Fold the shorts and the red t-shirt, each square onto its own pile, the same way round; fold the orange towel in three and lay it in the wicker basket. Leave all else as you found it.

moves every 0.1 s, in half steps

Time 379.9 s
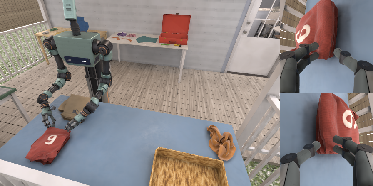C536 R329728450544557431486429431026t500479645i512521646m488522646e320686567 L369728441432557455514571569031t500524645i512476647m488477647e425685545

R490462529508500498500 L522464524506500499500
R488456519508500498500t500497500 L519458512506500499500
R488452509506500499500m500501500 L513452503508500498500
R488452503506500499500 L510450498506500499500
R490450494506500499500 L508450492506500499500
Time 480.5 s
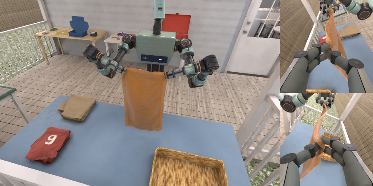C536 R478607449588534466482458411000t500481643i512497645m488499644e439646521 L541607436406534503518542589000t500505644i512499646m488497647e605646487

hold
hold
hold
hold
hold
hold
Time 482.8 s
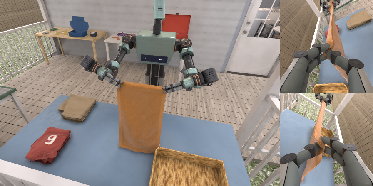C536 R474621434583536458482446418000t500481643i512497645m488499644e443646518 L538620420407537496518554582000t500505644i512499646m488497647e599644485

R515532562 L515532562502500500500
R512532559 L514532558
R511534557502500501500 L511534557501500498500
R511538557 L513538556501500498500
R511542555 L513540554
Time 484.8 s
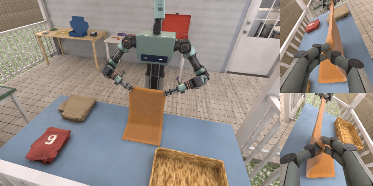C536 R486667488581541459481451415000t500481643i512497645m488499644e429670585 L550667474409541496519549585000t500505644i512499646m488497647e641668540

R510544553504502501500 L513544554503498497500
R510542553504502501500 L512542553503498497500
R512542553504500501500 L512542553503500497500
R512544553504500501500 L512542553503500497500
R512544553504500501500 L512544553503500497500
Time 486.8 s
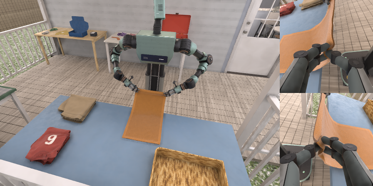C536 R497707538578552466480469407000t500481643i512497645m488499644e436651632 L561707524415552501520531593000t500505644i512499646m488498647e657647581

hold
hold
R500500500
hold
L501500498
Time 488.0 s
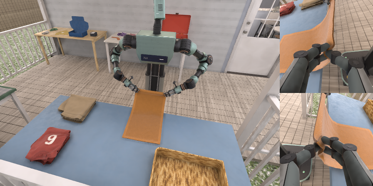C536 R497707538578552466480469407000t500481643i512497645m488499644e436651632 L561707524415552501520531593000t500505644i512499646m488498647e657647581

R506498535506500499500 L505500530508500498500
R503502522512500497500 L503502512516500496500
R499504496516500496500 L495504481521500493500
R493506471522500497500 L492506459523500493500
R489508455524500498500 L490508451523500493500
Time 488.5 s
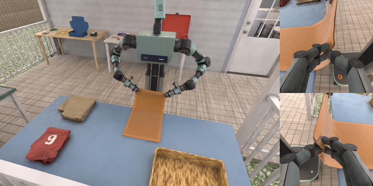C536 R497708539580554473479483404000t500481643i512497645m488498644e436653631 L561708522417555510521515597000t500505644i512499646m488498647e653653580

R488510449524500498500 L488512451521500493500
R488512451522500497500 L489512455521500493500
R489512455520500497500 L492512459519500493500
R489514455520500497500 L492514459517500494500
R489514453520500497500 L490516457517500494500
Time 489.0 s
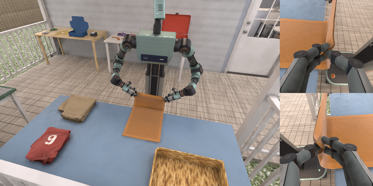C536 R495711528581556483479500402000t500481643i512497645m488498644e446670617 L559711512420556519522498598000t500505644i512499646m488498646e638670573

R489514453520500497500 L490516457517500494500
R489516455518500498500 L490516459517500494500
R490518457518500498500 L493518463517500492500
R490522459518500500500 L493522463517500492500
R491524461516500500500 L492524465515500494500
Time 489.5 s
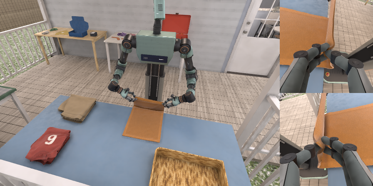C536 R492717515582557493479519404000t500481643i512497645m488498644e453680599 L556717500423557529521480596000t500505643i512499646m488498646e624680561

R491526463516500500500 L492526467515500494500
R491526463516500500500 L492526467515500492500
R491526463516500500500 L494526466515500492500
R491528463516498500500 L494528466515500492500
R491530463516498498500 L493530469515500492500
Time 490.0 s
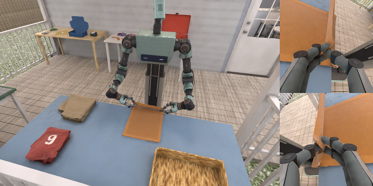C536 R490724505583556503480533408000t500481643i512497645m488498644e458684583 L554725491426557537520466592000t500505644i512498646m488498646e613683549

R492532465516500498500 L493530469513502495500
R493532469515500501500 L493530471511502495500
R493532471513500501500 L496532472511500495500
R493534471512500499500 L494534475511500495500
R494532473512500499500 L496530476509500494500
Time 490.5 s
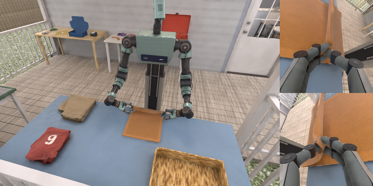C536 R488734496583554510481545413000t500481643i512497645m488498644e460683567 L552734484429555544519455587000t500505643i512498646m488498646e605683536

R496520482 L496518484505500497500
hold
hold
hold
hold
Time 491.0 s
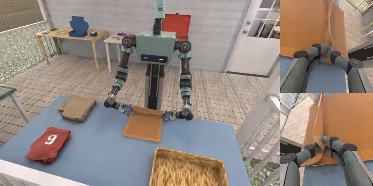C536 R488735495583554511481547414000t500481643i512497645m488498644e460682562 L552735482429554545519453586000t500505643i512498646m488498646e603682532

hold
R498498499
R498498499
hold
hold
hold
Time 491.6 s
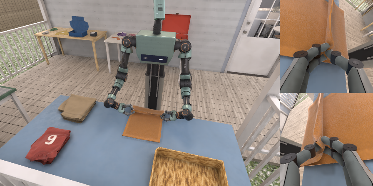C536 R487735494583554511481547414000t500481643i512497645m488498644e460682562 L552735482429555545519453586000t500505643i512498646m488498646e603682532

R500500500508500498500 L502500500508500498500
R499500496514500497500 L501500496514500497500
R498500492516500496500 L498500492516500496500
R499500494516498496500 L499500494516500496500
R500498498510500498500 L500498498
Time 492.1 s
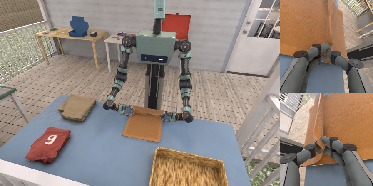C536 R487736493584551517482556419000t500481643i512497645m488498644e459681556 L552736481430551550518444581000t500505643i512498646m488498646e601680527

R500496502504500499500 L500496502503500497500t500472481i500525484
hold
L500498502500500500500
hold
hold
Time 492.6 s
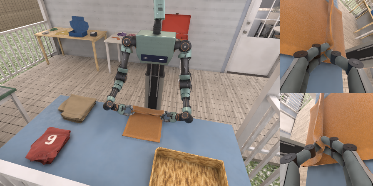C536 R487736493585550518483557420000t500481643i512497645m488498644e459680555 L552736481431551551517443580000t500505643i512498646m488498646e600680526

hold
Rt500528486i500479486m500481488
Rt500521491i500489492m500491493 Lt500482488i500515490m500515490
Rt500506498i500510499m500510500 Lt500502498i500495498m500495498
Rt500496502i500523501m500523502 Lt500518502i500480500m500480500
Rt500492503i500525502m500524503 Lt500521503i500478501m500478501
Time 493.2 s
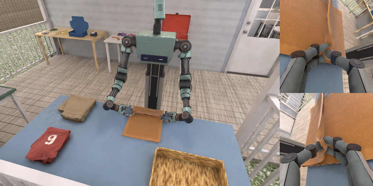C536 R487736493585550518483557420006t500483643i512506645m488507644e459680555 L552736481431551551517443580000t500506642i512494645m488493645e600680526

Rt500490503i500523501m500521502 Lt500524504i500477501m500478501
Rt500495501i500510501m500509501 Lt500510501i500490500m500490500
Rt500499500i500502500m500502500 Lt500502500i500498500m500498500
Lt500498500
hold
Lt500498500
Lt500499500
hold
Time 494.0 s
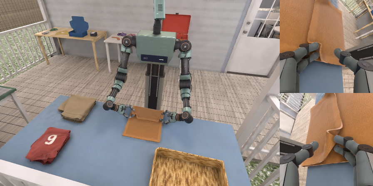C536 R487736493585550518483557420032t500475645i512523646m488524646e459680555 L552736481431551551517443580031t500524645i512476646m488476646e601680526

hold
hold
hold
L501498504
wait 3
R482498504498500500500 L516496496498500500500
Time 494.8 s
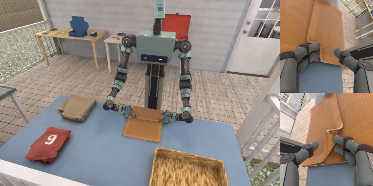C536 R487736493585550518483557420032t500475645i512523646m488524646e459680555 L552736481431551551517443580031t500524645i512476646m488476646e601680526

R466496506496500501500 L533494490
R458494506496500501500 L540494488496500501500
R458492506496500501500 L538492489494500501500
R464488502495498503500 L534488488492502500500
R471482499492498508500 L525482486489504496500
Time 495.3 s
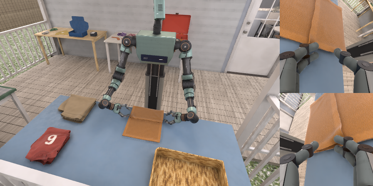C536 R477734494583553516482553417032t500475645i512523646m488524646e453679556 L562734477431553549518447583031t500524645i512476646m488476646e606679525

R477472491487496513500 L516472482484506493500
R483466488484494518500 L508466482479506491500
R486462485484492520500 L506462480477506489500
R489462486484492518500 L506462480477506491500
R488460484484492518500 L505460478477508491500
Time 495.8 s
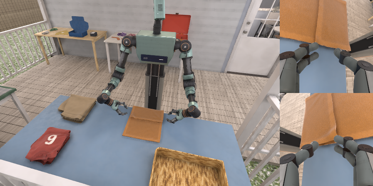C536 R472725490573568512480538410032t500475645i512523646m488524646e452679559 L564725471439567541519462591031t500524645i512476646m488476646e609679526

R489464486484494518500 L504464481477508491500
R494476491490496511500 L502478489486504495500
hold
L500498502500500500500
hold
